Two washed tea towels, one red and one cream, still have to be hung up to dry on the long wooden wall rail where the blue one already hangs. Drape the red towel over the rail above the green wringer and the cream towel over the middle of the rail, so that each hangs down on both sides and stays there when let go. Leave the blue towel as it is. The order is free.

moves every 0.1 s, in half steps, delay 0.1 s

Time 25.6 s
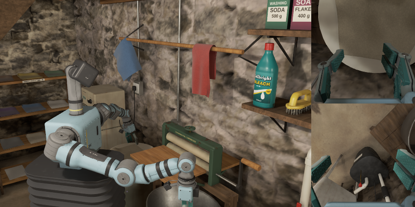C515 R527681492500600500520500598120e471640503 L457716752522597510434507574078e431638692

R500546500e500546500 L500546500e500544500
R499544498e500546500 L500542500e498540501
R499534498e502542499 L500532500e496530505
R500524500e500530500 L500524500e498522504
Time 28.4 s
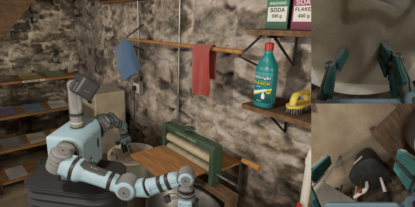C515 R527694492500600500520500598120e471654503 L446737754513597518432496573063e425652693

L501502497500500500494
hold
L501502497500500500493
hold
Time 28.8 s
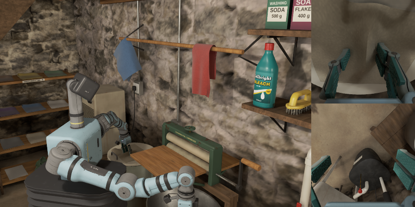C515 R527694492500600500520500598120e471654503 L446737753513597518432495573052e425650693

L500502500500500500493
hold
L501502497500498500494
hold
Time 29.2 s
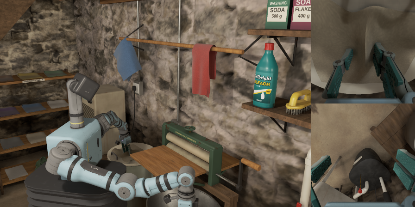C515 R527694492500600500520500598120e471654503 L446736754513597519432495573040e425649693

L502502499500500500493
hold
L499502498500500500494
hold
